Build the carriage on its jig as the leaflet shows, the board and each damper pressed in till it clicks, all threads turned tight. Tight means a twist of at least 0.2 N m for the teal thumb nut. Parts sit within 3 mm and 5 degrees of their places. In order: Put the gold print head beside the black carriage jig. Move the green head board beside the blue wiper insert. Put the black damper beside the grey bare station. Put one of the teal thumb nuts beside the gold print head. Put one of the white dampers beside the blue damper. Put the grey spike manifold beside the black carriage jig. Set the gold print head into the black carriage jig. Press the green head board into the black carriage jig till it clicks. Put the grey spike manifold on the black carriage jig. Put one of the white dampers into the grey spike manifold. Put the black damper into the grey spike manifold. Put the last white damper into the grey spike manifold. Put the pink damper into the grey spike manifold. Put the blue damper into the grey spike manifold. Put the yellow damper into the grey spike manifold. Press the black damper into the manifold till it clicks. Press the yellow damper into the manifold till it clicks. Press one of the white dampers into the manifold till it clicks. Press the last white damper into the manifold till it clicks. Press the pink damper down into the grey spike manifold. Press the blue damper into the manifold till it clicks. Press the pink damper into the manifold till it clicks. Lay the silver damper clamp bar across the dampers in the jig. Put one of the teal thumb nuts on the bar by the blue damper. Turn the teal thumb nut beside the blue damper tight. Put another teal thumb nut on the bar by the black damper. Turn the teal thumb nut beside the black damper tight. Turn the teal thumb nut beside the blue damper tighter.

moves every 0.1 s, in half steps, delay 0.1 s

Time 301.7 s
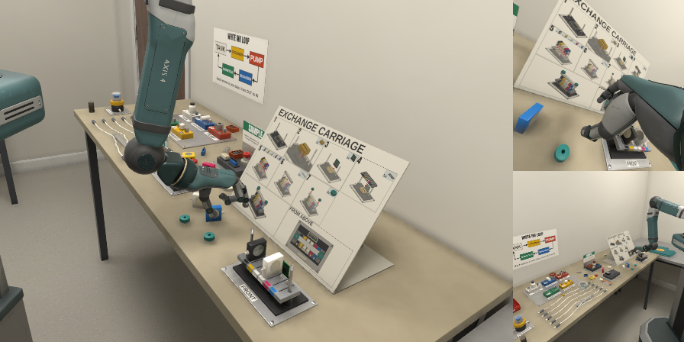C526 R490617444529592528593466513039t515510624i515584626m507543574e462492427

R444518591562512522500
R446518589558510527500
R450520585550508530500
R454520572542506528500
R466522555530504521500
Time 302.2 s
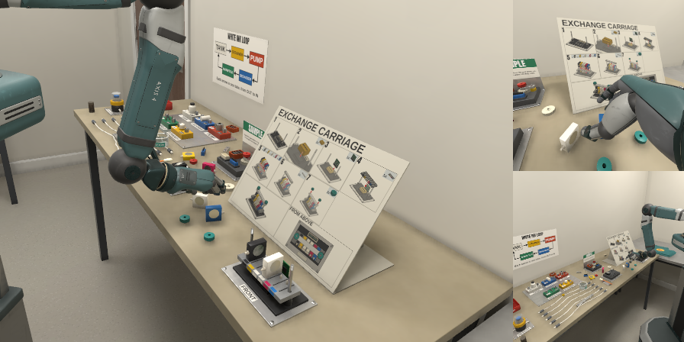C526 R475621469518570570598487488039t515510624i515584626m507543574e456505445

R478524536519502514500
R489516516
R497504507502500503500
hold
hold
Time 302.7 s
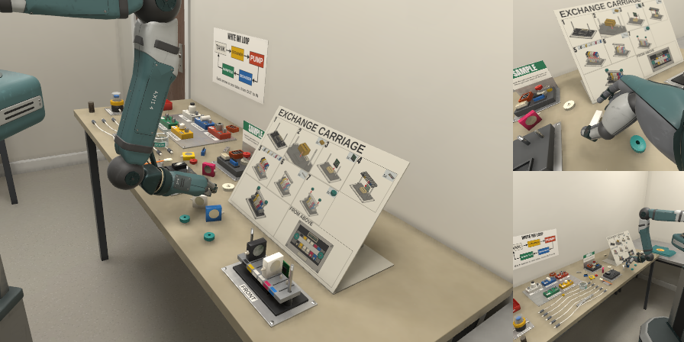C526 R470625478511559580599501485039t515510624i515584626m507543574e452510451

R500508500499500498500t500505500i500496500
R503516501
R503516501499500498500i500496500
R503514501t499504500i500495500
R500514500499500498500i500495500
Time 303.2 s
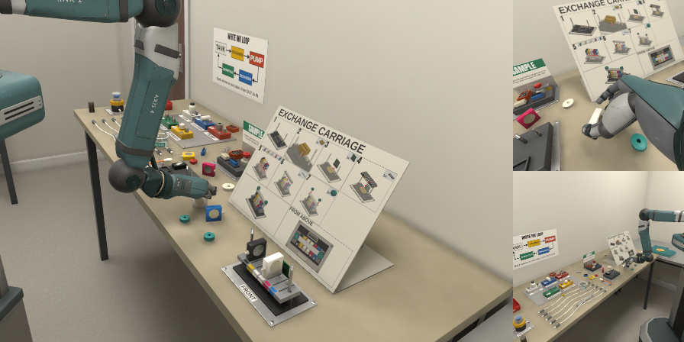C526 R470627478511560579599500486033t516514624i515580626m507543574e452513452

R500512500t500504500i500495500
R500508500t500504500i500494500
R500506500500500500500t500504500i500494500
R500504500t500504500i500494500
Rt500499500i500498500
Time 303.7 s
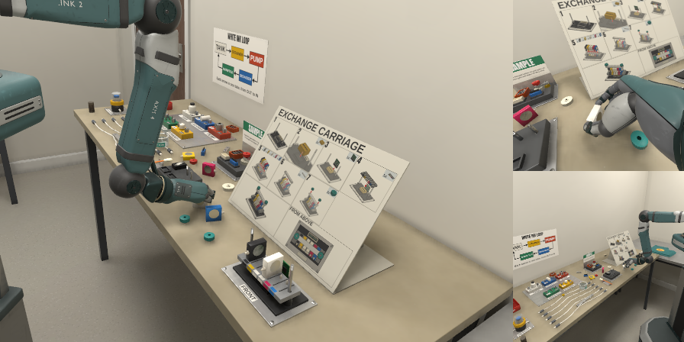C526 R471630478512560579599499486025t515519624i515572626m507543574e452516452

R499502498t500503500i501495499m500500499
Rt500506499i501492498m500500497
Rt500507499i501493498
Rt500508499i500493499m500500497
Rm500500497
R500502500t500507499m500500497
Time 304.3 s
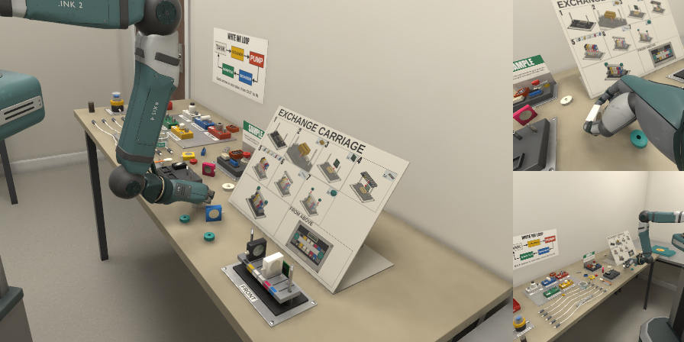C526 R470631478512560579599499486023t515519624i515570625m507544571e452516451

R501504502496498500500i501494499m500500497
R503502505476490503500t500506499m500500497
R504498507456480505500t499506499
R503496508446470504500m500501498
R503496508446466501500
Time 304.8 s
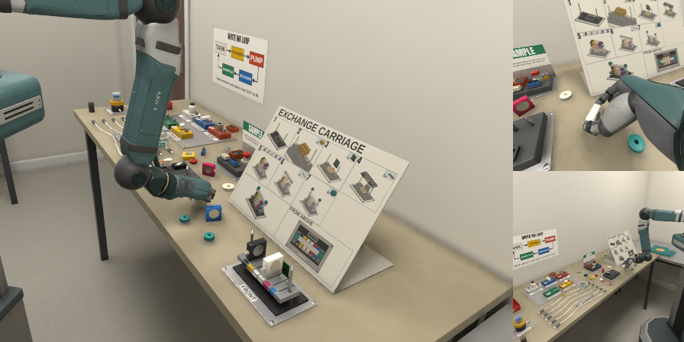C526 R471631478505572569600499493023t516519624i516570626m507544567e452509451

R503496508453464497500
R503498508459462495500
R503500508464462492500
R502500506467462490500
R500500507472464490500
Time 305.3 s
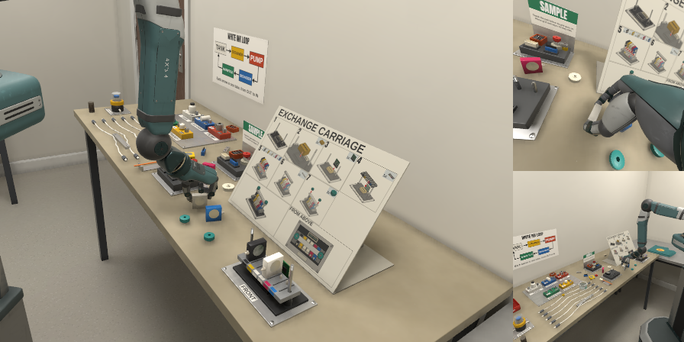C526 R471631479491594532596500527024t515519624i516570626m507545565e449494451

R499500506474464488500
R499502506475462487500
R499502506477462486500
R496502505480464484500
R496502505482464483500
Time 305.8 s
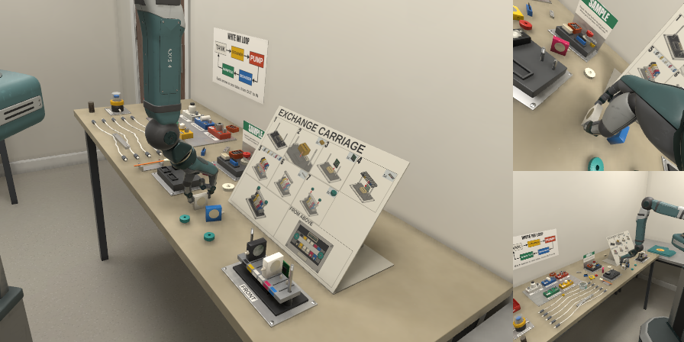C526 R471631479497600503579500561024t515519624i515570626m507545565e446491452

R496504505482464483500
R496504505483464480500
R495504503484462479500
R494504502485462476500
R496506500487464475500
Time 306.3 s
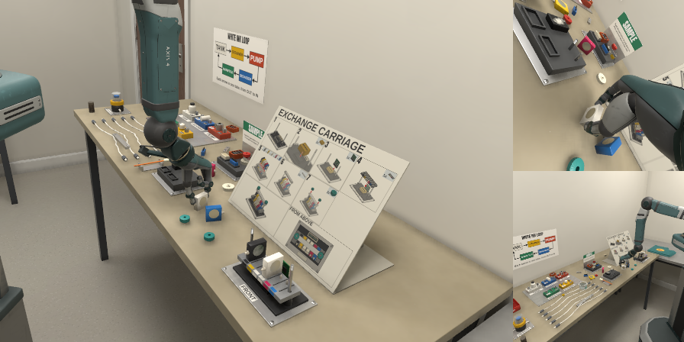C526 R470631480514599490556500583024t514519624i515570626m507545565e445491454

R493506500487464473500
R493506500489464469500
R493506500491466468500t502506499i500495499m500500501
R494504499494478480500
hold
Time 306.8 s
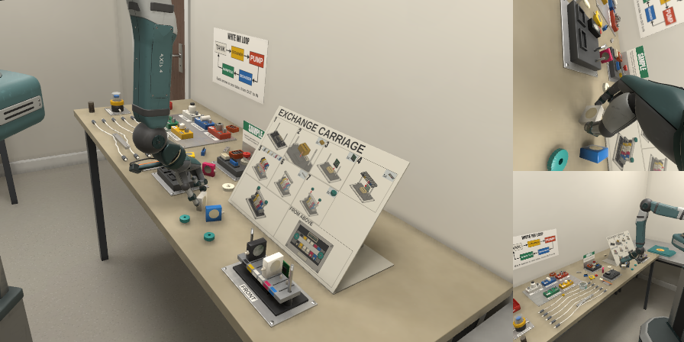C526 R470632480543590489525500597024t514519624i515570626m507545566e444495457

hold
hold
Rt501503500i500497500
R501500502t500499500i500499500
R501498502t500498500i500502500
Rt500496500i500504500
